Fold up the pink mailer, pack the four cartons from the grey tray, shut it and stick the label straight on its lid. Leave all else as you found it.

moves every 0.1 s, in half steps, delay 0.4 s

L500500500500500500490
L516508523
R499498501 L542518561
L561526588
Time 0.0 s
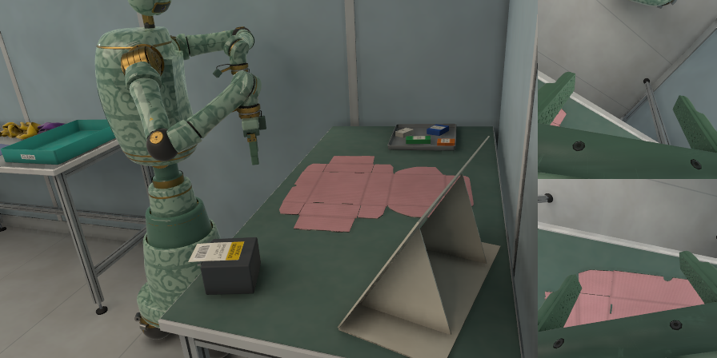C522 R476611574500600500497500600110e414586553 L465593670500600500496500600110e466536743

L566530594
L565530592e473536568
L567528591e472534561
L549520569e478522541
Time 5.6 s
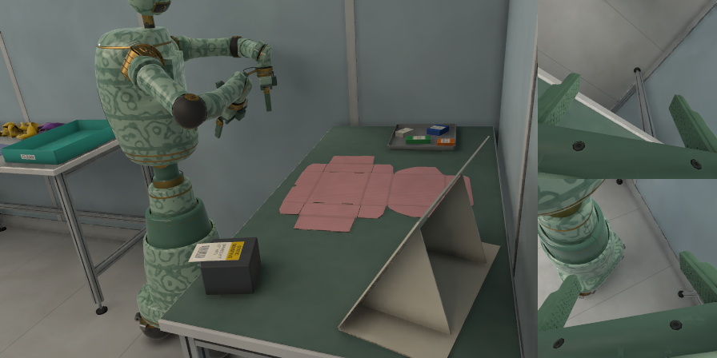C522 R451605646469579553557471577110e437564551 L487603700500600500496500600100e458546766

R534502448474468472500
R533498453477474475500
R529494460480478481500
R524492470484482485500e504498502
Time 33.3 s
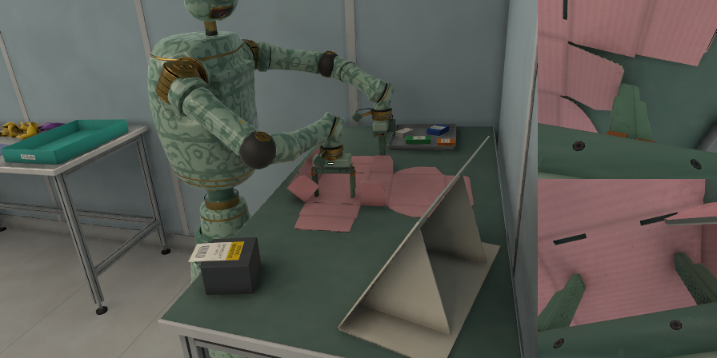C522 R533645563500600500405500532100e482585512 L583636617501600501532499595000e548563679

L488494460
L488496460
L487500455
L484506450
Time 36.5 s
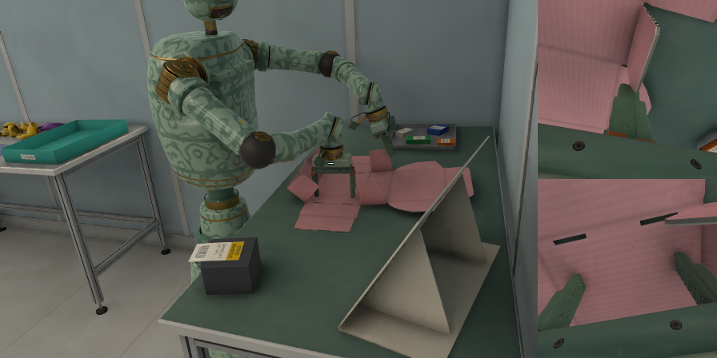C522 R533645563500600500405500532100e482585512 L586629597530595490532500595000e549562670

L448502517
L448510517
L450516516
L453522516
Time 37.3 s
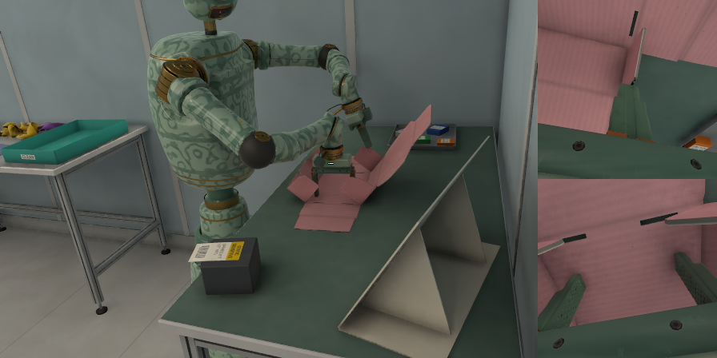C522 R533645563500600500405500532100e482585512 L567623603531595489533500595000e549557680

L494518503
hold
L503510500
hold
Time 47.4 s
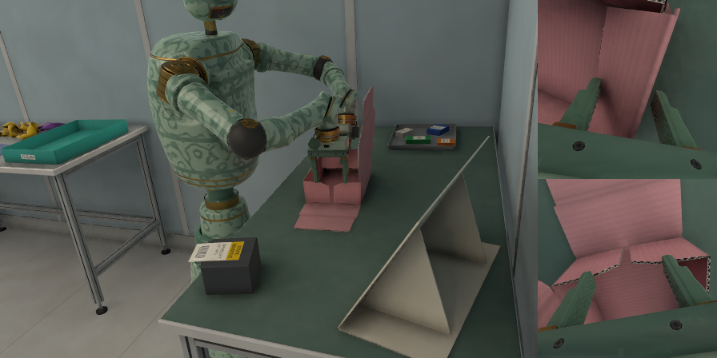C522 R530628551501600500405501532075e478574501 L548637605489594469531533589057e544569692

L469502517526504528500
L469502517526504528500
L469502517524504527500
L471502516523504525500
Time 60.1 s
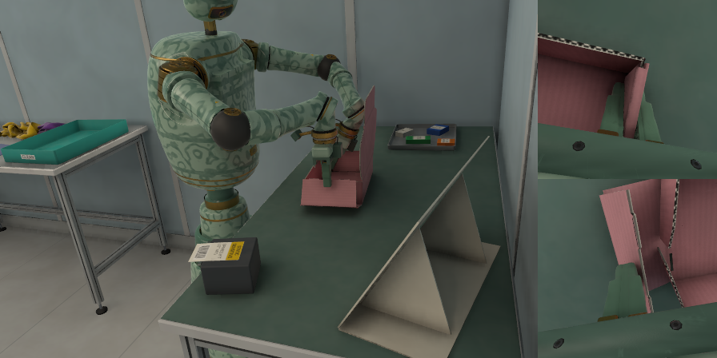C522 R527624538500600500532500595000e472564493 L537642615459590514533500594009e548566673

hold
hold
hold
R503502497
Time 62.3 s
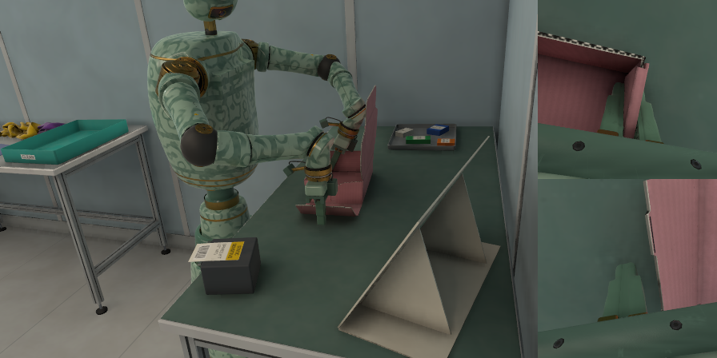C522 R518642514499600500532500595000e454570486 L537642615459590514533500594009e548566673

R514470536
R515472538
R516474542
R516474542
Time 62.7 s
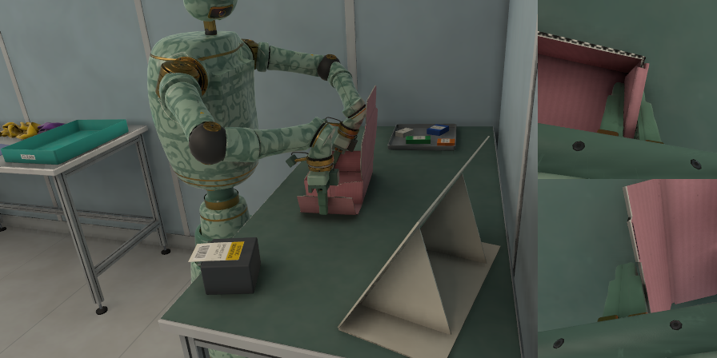C522 R521636522500600500532500595000e458570488 L537642615459590514533500594009e548566673

R515474540
R514474539
R515474540
R516474542
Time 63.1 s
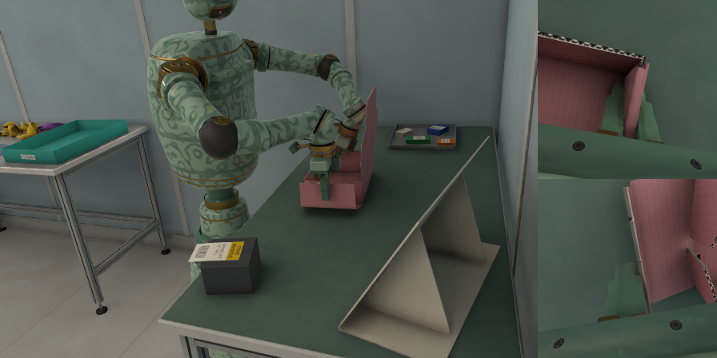C522 R524630530500600500532500595000e464568490 L537642615459590514533500594009e548566673

R515478540500500500500
R512488525
R505496509
hold
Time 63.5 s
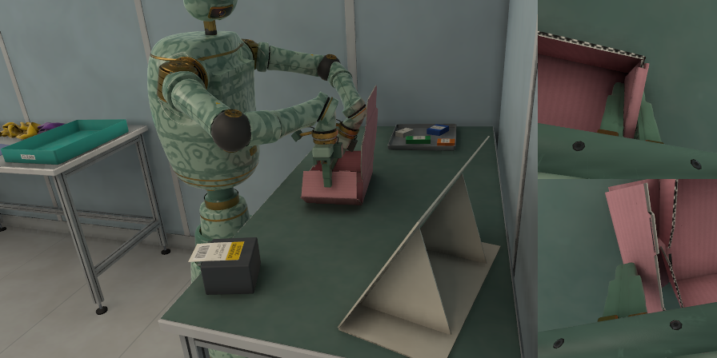C522 R527624539500600500532500595000e471565493 L537642615459590514533500594009e548566673

hold
hold
R503506503513500496540
R503510506527500491540
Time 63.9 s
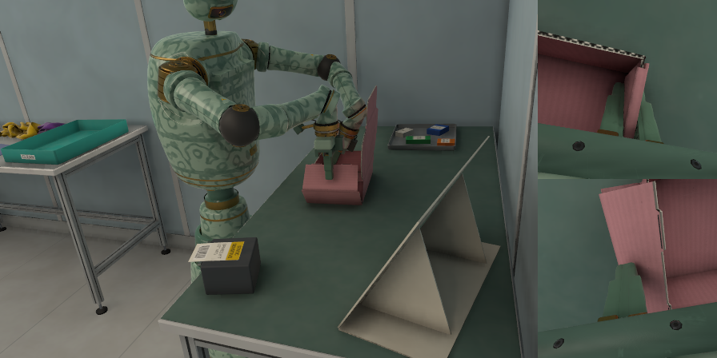C522 R529622543500600500532501595000e476563495 L537642615459590514533500594009e548566673

R504514507532500490540
R504516510532500490540
R505518514532500490540
R505520517532500490516
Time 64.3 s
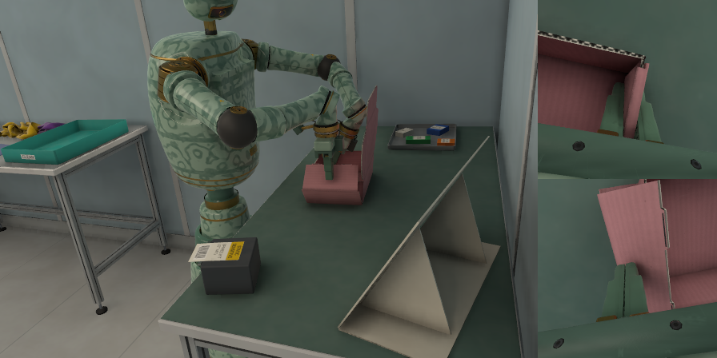C522 R529622544502600506532494594015e474564495 L537642615459590514533500594009e548566673

R506522519532500490500
R508520517530500491500
R504514510517500495500
R503508503506500497500
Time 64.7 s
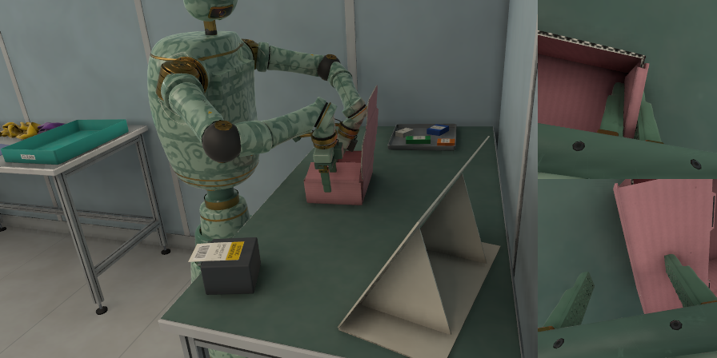C522 R530625546510595529531470590085e465570491 L537642615459590514533500594009e548566673

hold
hold
R506502519499500501470
R512506537
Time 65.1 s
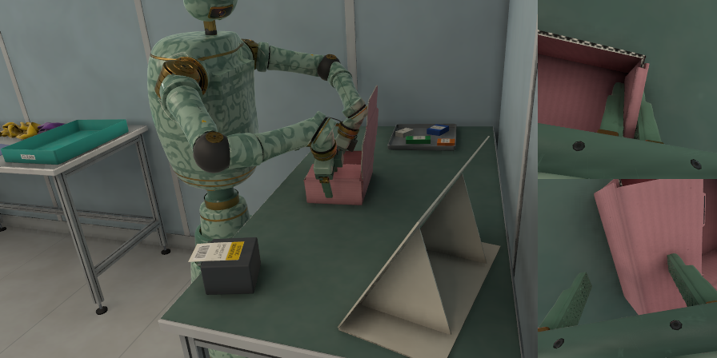C522 R531628549516588544529453584085e459576491 L537642615459590514533500594009e548566673

R514518539497498503500
R510532529493498504500
R506540513486500505500
R501544501478500506500
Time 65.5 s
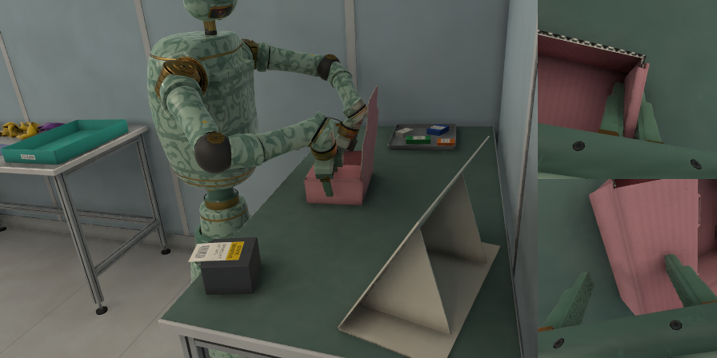C522 R532628552516588544529453583065e460576491 L537642615459590514533500594009e548566673

R498534491474500510500
R495520488471500513500
R486512491475498520500
R475508496483496529500
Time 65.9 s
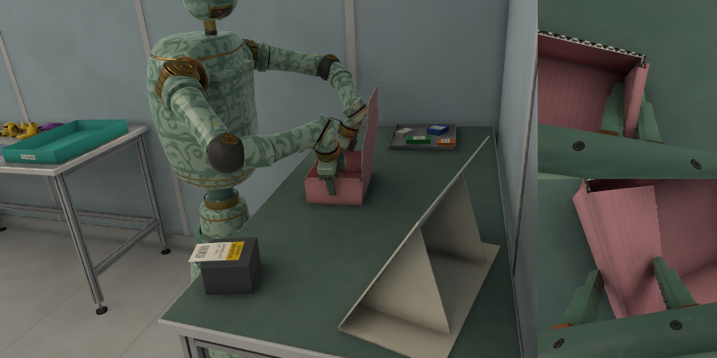C522 R533635556513592538530460587056e466579496 L537642615459590514533500594009e548566673

R467504500490496534500
R466502501493496536500
R464504503495496537500
R466504504495496537500
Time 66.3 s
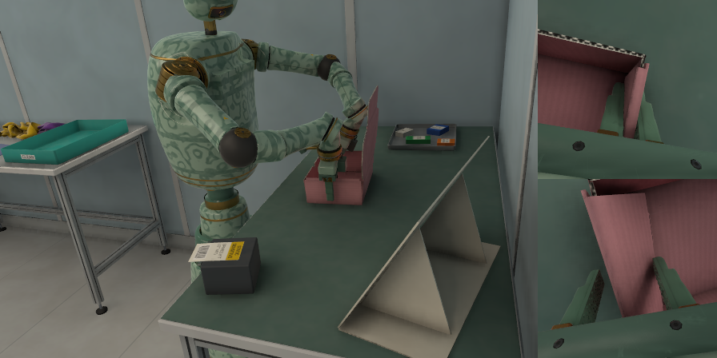C522 R531639555501598521532480592056e473578499 L537642615459590514533500594009e548566673

R464502503495496537500
R466502501497496535500
R479504500499498523500
R492504500
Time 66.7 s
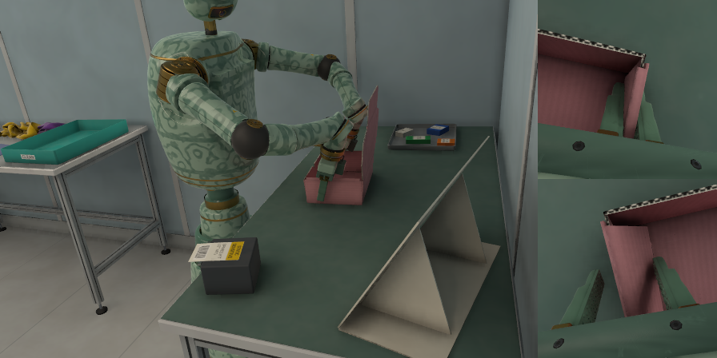C522 R523639556475595517533492594056e480575503 L537642615459590514533500594009e548566673

hold
R497502497499498501500
hold
hold
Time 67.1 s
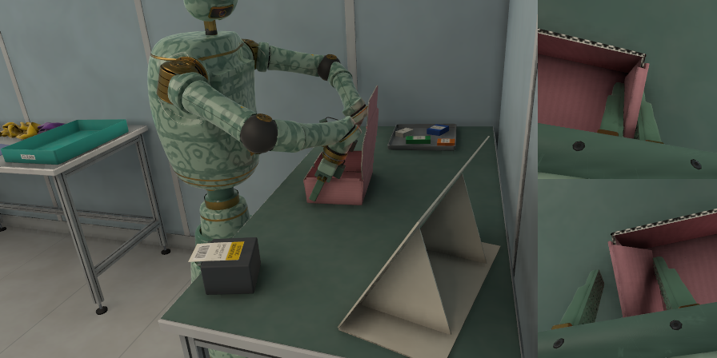C522 R518639557457589516533499594056e485573507 L537642615459590514533500594009e548566673

R499502499499500501460
R500502500500500500460
R502502496500500500461
hold
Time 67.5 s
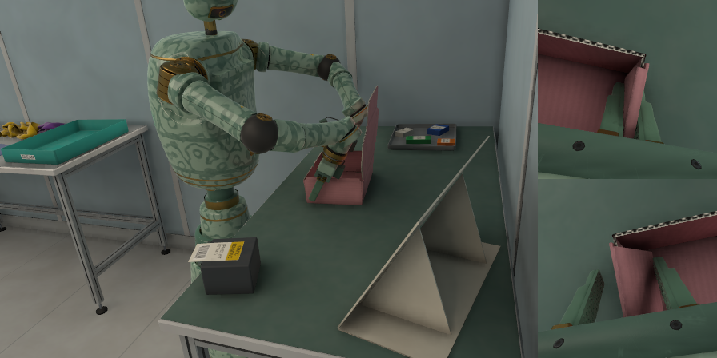C522 R518640557456589515532500595056e485573508 L537642615459590514533500594009e548566673

hold
R501500499
hold
R501504499
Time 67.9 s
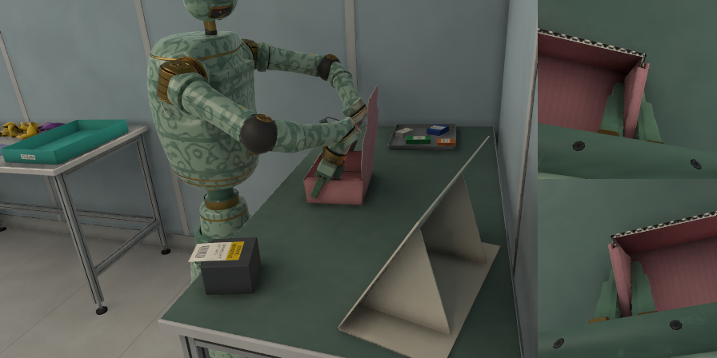C522 R517640557457589516533499594009e485573507 L537642614459590514533500594009e548566673

R501506499
hold
R501504499499498501500
hold
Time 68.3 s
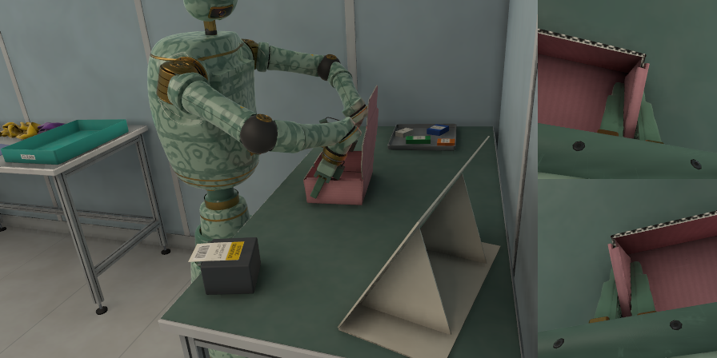C522 R517640557456589516533500594009e485573507 L537642614459590514533500594009e548566673

hold
R501512499
R501518499
R501524499
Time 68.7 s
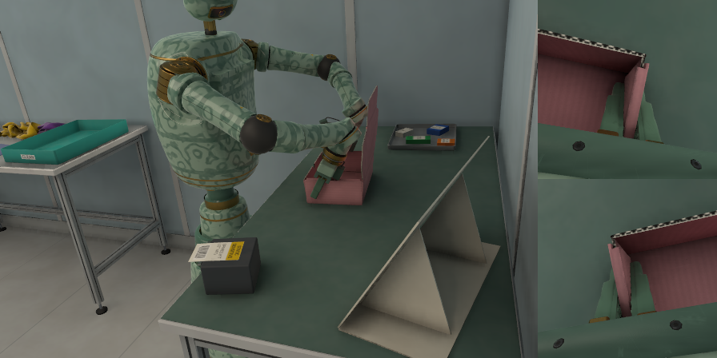C522 R517640557457589516533500594009e485573508 L537642614459590514533500594009e548566673

R501528499
R501532499
R501534499
R500534500
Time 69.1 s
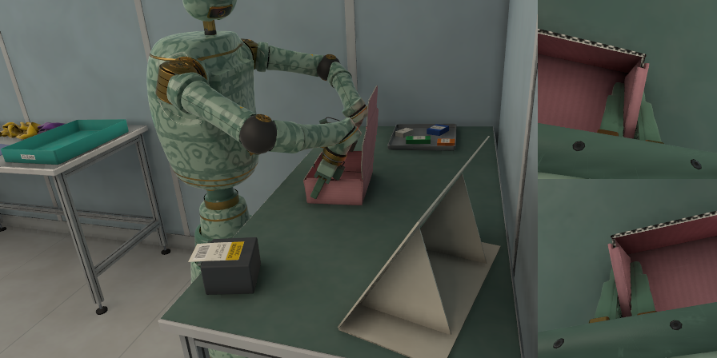C522 R517640557457589516533499594009e485573508 L537642614459590514533500594009e548566673

R499534499
R499534499
R497534500
R497534500
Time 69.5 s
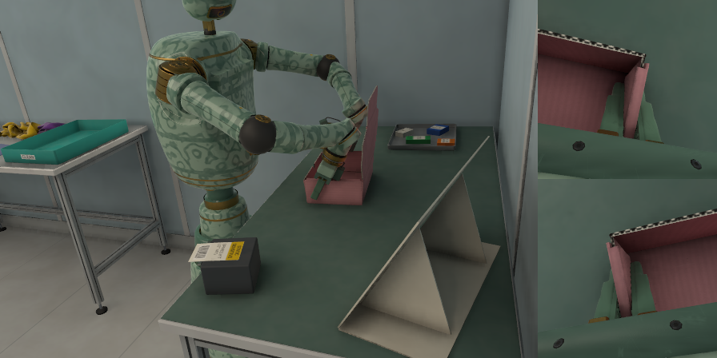C522 R518641557458589515533499594009e485574508 L537642614459590514533500594009e548566673

hold
R504502499500500500500 L504502499500500500500
hold
hold
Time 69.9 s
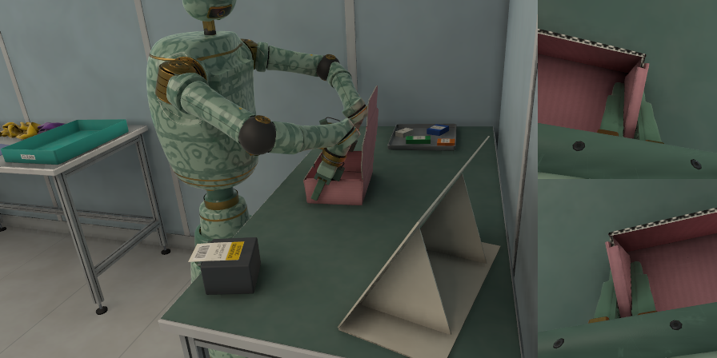C522 R518642557459590515533500595009e485574508 L537642614459590514533500594009e548566673

hold
hold
R499494501501500504536 L500494500501500501536
R499486501 L500486500
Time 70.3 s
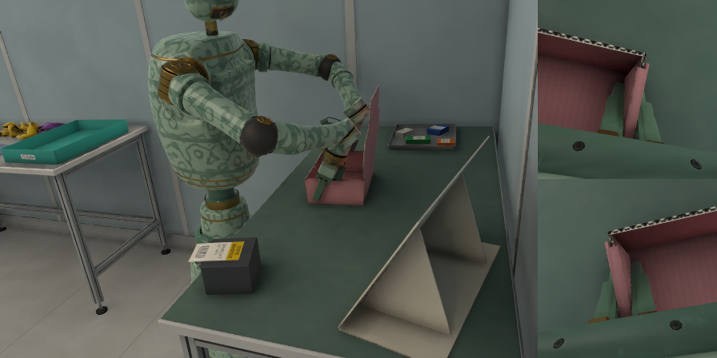C522 R519642556460591514533499595009e485574507 L538642614459590514533500594009e548566673

R500478500 L500478500
R499476499 L499476501
R499484499 L499484501
hold
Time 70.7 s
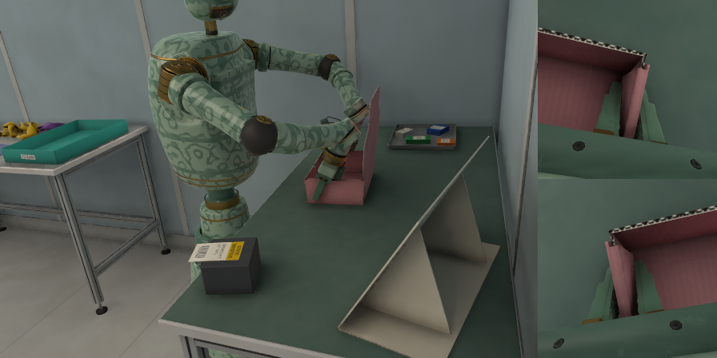C522 R519641557460590515533499594033e485574507 L538641614459590514533500594030e548565673

hold
hold
hold
hold
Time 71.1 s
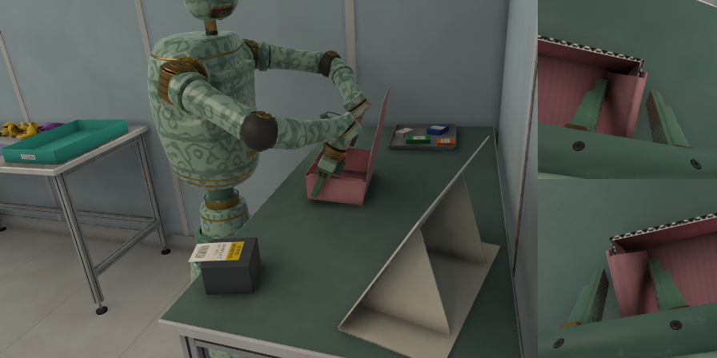C522 R519637557459590515533499594045e485571506 L538637614459590515533500594045e548563674

R496498501
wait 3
R500510500500498503495 L500510500500500503495
R497518500498498504500 L499518501500498506500
R497514500498500504495 L499514501501498504495
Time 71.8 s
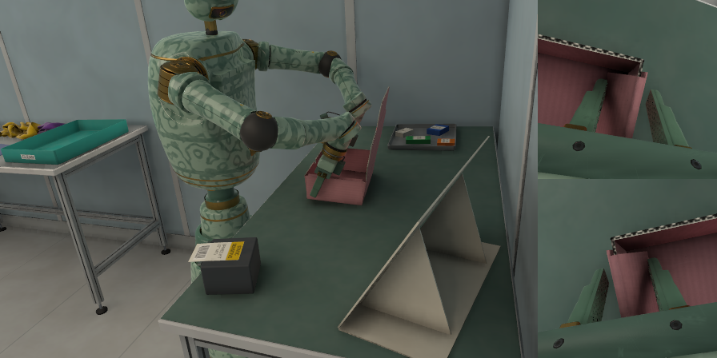C522 R518637557459590515533499595045e485571506 L538637614459590515533500594045e548563674

hold
R499500499500500500495 L499500501500500500495
hold
R500500500500500500495 L501500501501500499495
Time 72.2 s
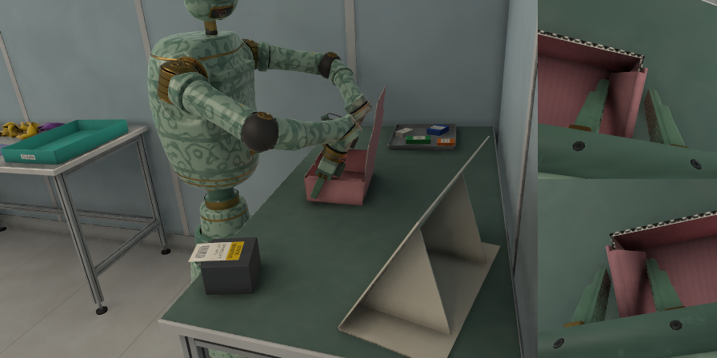C522 R518639557457589514532500595040e486572507 L538639614457589514532501595040e548564673

hold
R499500499500500500495 L500498500500500500495
hold
R497498500499500499495 L500500503500500500495
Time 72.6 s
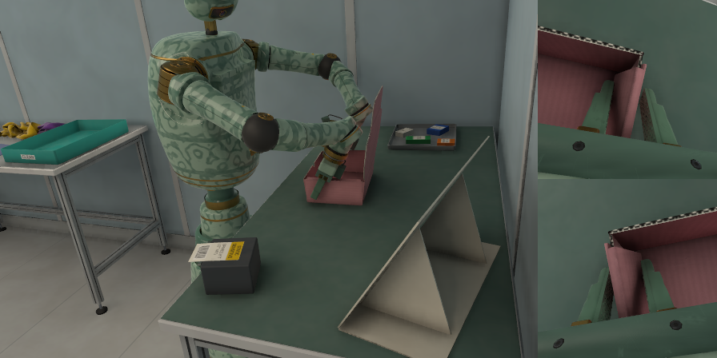C522 R518639557456589515532500595031e486572508 L538640614456589514532501595031e548565673

hold
R499500499499500501495 L500500503501500499495
hold
R500500500500500500496 L500500503500502500496
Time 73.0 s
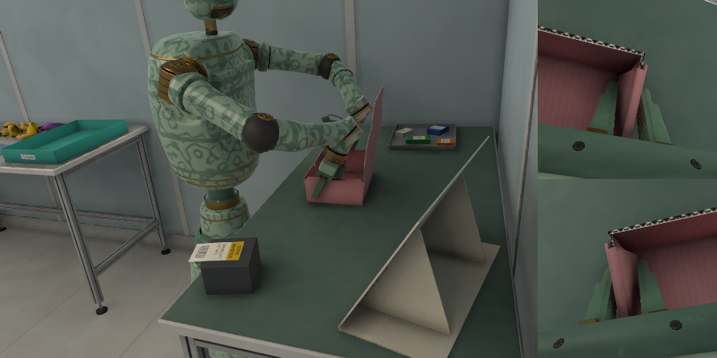C522 R518640557456589515532500595022e486573508 L538639614456589514532501595022e548565673

hold
R499500499500498500497 L500498500500500500497
R499498499
L500498500
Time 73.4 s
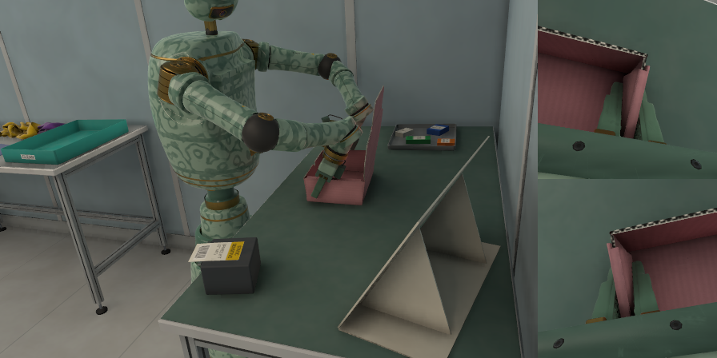C522 R518640557456589515532500595012e486572508 L538640614456589514532500595012e548565673

hold
R497500500497498500497 L500498500500500500497
R497500500497498500497
R497500500497498500497 L500498500500500500497
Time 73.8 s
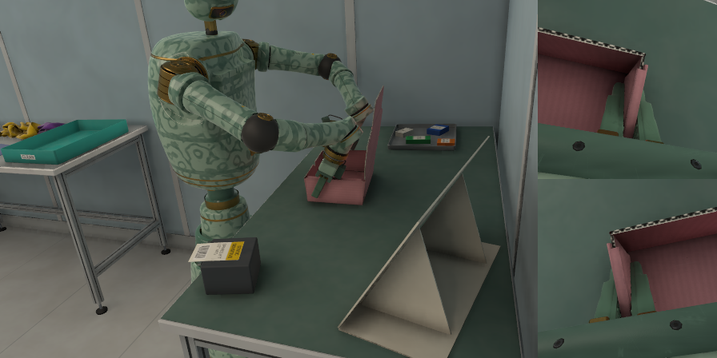C522 R518639557457589515533500595009e485572507 L538640614456589515533500595009e548565673

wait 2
R500506500 L500504500
R500512500 L500510500
R499516501499498501500 L500514500
R499518501 L501518501
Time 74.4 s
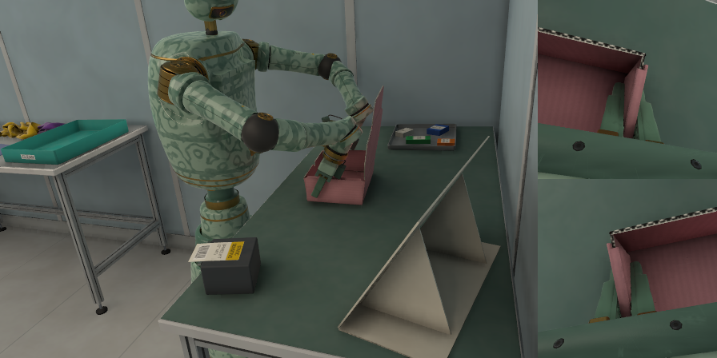C522 R518639557457589515533500594008e486572507 L538640614456589515533500594009e548565673

R500518500498498504507 L501518501501498504507
R500518500500498506500 L501520501
R500520500
hold
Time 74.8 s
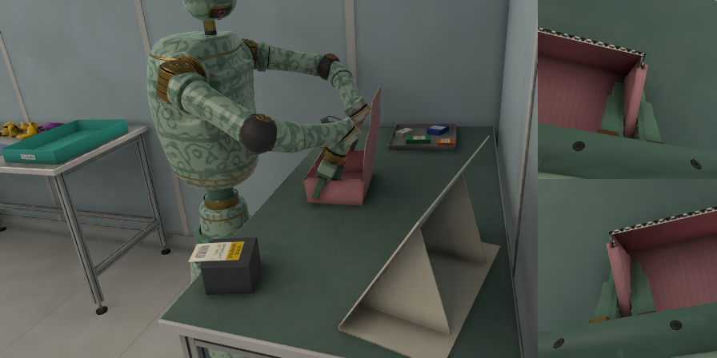C522 R518641557459590515533500594009e485573508 L538641614458590515533500594009e548565672

hold
hold
hold
L501518501
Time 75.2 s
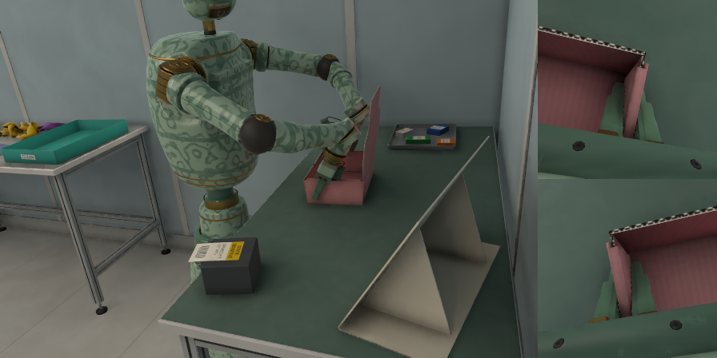C522 R518641557459590515533499594009e485574508 L538641614458589515533500594009e548566672

R500520500 L501520501
L501522501
R500522500
L501522501
R500524500 L501524501
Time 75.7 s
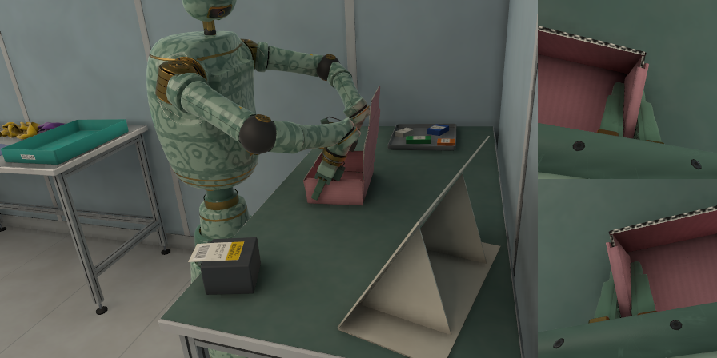C522 R518641557459590515533499594009e485574508 L538641614458590515533500594009e548566672

hold
hold
R499522501500498508509 L499524501503498506509
R497524500
R496522501
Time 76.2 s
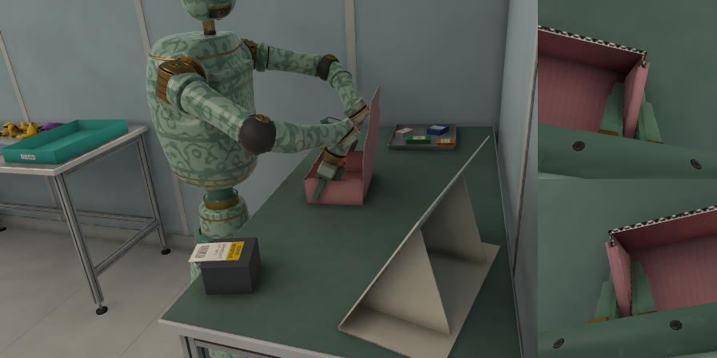C522 R518642557459590515533499594009e485574508 L538642614459590514533500594009e548566672

L496522501
R493520501
R493522501 L494522503
hold
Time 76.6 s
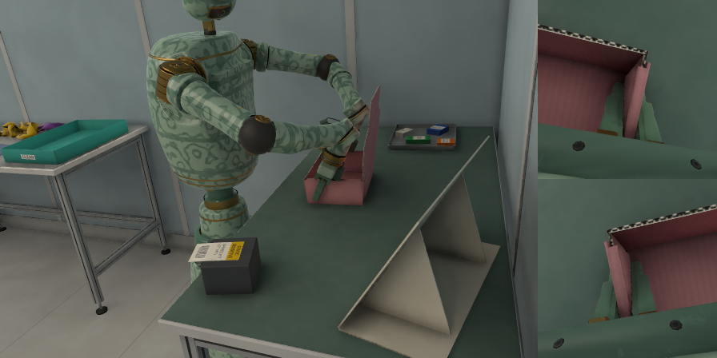C522 R519642556461591514533500594010e485574507 L538642614460591514533500594010e548566672

hold
hold
hold
hold
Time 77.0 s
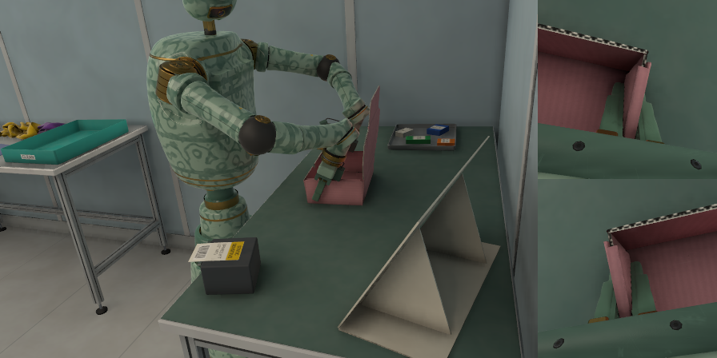C522 R519642556461591514533500594009e485574507 L538642614461591514533500594010e548566673

hold
hold
R493524501 L494522503
L494524503
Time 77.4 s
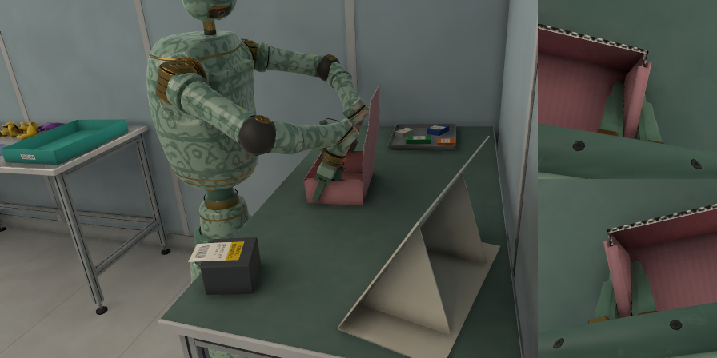C522 R519642556461591514533500594009e485574507 L538643614461591514533500594010e548566673

R491526502 L494526503
hold
L493524504504498513500
hold
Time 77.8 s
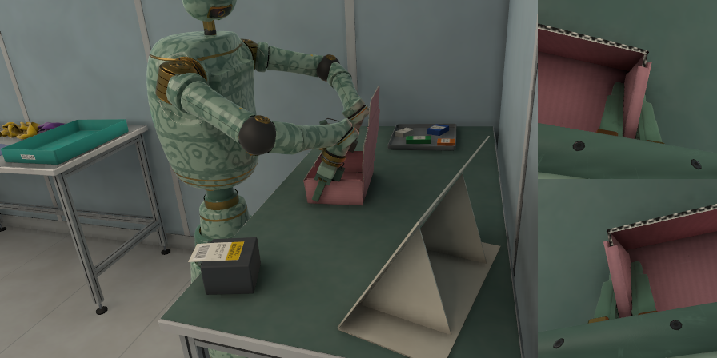C522 R519642556461591514533500595010e485574507 L538643614461591514533500594010e548566673

R491524502
hold
hold
hold
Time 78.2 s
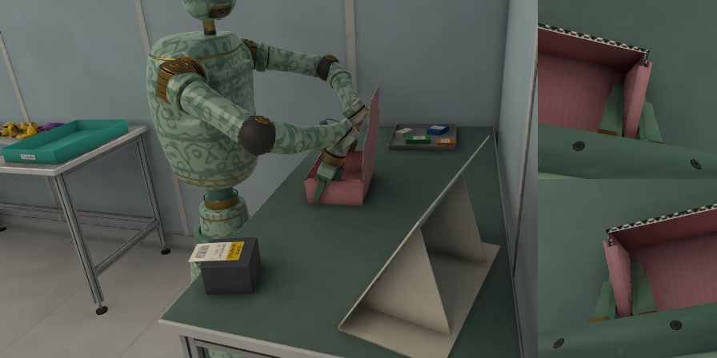C522 R519643556462591513533500595010e484574508 L538643614462591514533500594010e548566673

hold
R491524502 L493524504
R491526502 L493526504
hold
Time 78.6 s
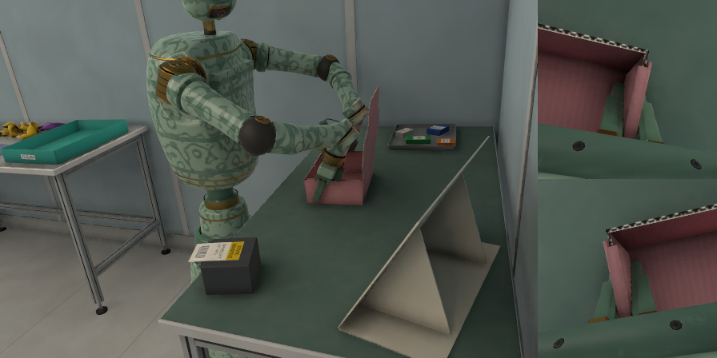C522 R519643556462591513533500595010e484574508 L538643614462591513533500594010e548566673

R491528502 L493528504
hold
hold
hold
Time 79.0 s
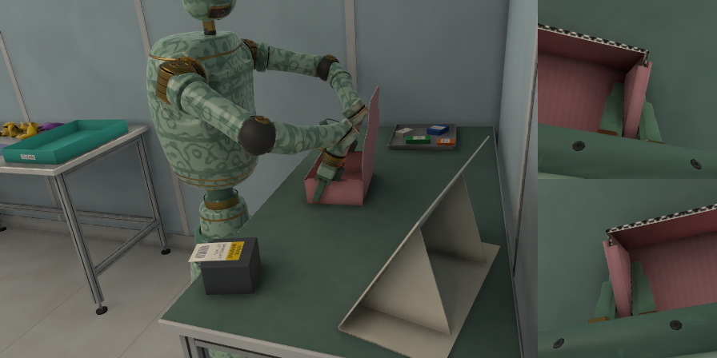C522 R519643556462591513532500595010e485574508 L538643614462591514533500594010e548566673

hold
hold
R491510502504500516524 L491510502505498514524
R491494502 L491494502
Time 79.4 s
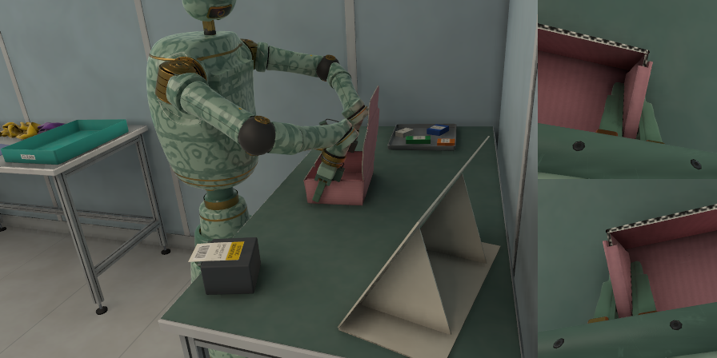C522 R519643556462592513532500595010e484574508 L538643614462592513533500594010e548566673

R491482502 L493480504
R493474501 L494474503
R496480501 L496482501
L496494501
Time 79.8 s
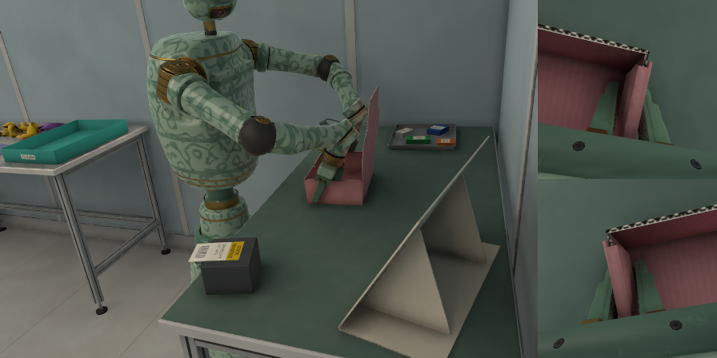C522 R519642557461591514533500595032e484574507 L538643614461591514533500594034e548566673

hold
hold
hold
hold
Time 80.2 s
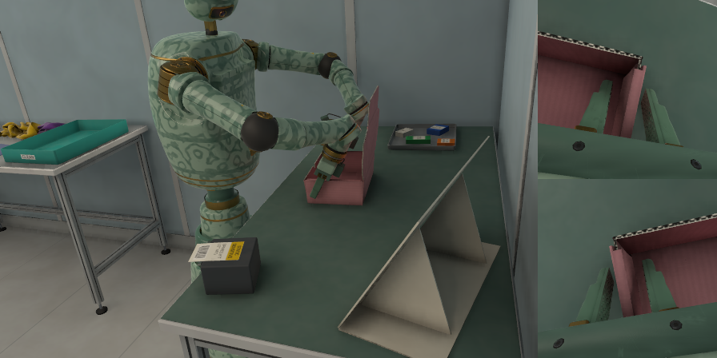C522 R518638557457589514532500595034e486572507 L538639614457589515532500595034e548564673

hold
L497502500
hold
L499502501
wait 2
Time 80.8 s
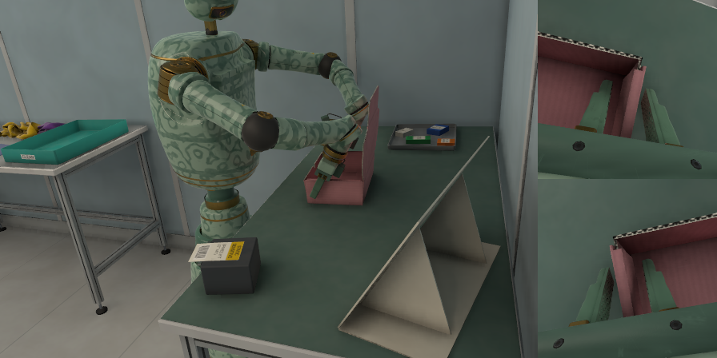C522 R518639557456589515532500595034e486571507 L537639614456589515532500595034e548564673

R500500500500500500496 L500500500500500500540
L500500500500500500540
L497500500500500500540
L497500500500500500536
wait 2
